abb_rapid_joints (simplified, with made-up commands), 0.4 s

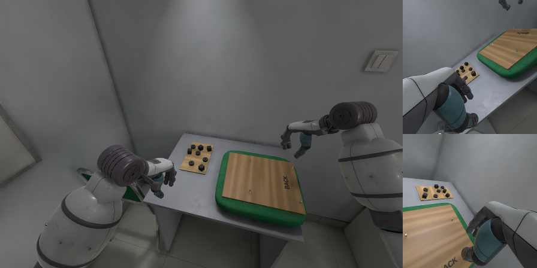R joints 52 36 -2 104 48 -92 -6, 738 -378 1000, 1 1 -100, 94 35 1, 37, tips 21 29 153, 30 87 155, 6 87 155. L joints 40 27 -18 129 30 -95 15, 600 137 931, 0 -1 -100, -93 38 0, 37, tips 22 -29 153, 30 -86 154, 6 -87 154. Torso joints 482. Base. Head 0 35. Camera 202 1 1462, 82 0 -58, 0 -100 0
T_ROB_R: MoveAbsJ [51.6,36.0,-1.7,103.9,47.7,-91.5,-6.2], v10, fine, tool0;
T_ROB_R: g_MoveTo 36.8;
T_ROB_R: Set_thumb [21.4,29.4,153.3];
T_ROB_R: Set_index [29.7,86.6,154.8];
T_ROB_R: Set_middle [5.9,86.7,154.7];
T_ROB_L: MoveAbsJ [40.2,26.8,-18.3,128.8,30.4,-94.9,14.7], v10, fine, tool0;
T_ROB_L: g_MoveTo 36.7;
T_ROB_L: Set_thumb [21.6,-29.5,152.7];
T_ROB_L: Set_index [29.7,-86.5,154.2];
T_ROB_L: Set_middle [6.0,-86.7,154.2];
Set_torso [482.0];
Set_base [0.0,0.0,0.0];
Set_head [0.1,35.4];

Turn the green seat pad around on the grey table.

T_ROB_R: MoveAbsJ [51.7,36.0,-1.8,103.7,47.6,-91.6,-6.3], v150, fine, tool0;
T_ROB_R: g_MoveTo 36.9;
T_ROB_R: Set_thumb [21.5,29.2,153.3];
T_ROB_R: Set_index [29.7,87.4,154.7];
T_ROB_R: Set_middle [6.0,86.1,154.3];
T_ROB_L: MoveAbsJ [40.2,26.8,-18.4,128.7,30.4,-94.9,14.7], v50, fine, tool0;
T_ROB_L: g_MoveTo 37.1;
T_ROB_L: Set_thumb [21.8,-29.2,152.7];
T_ROB_L: Set_index [29.7,-86.2,154.4];
T_ROB_L: Set_middle [6.0,-86.3,155.0];
Set_base [-11.5,22.7,-3.8];
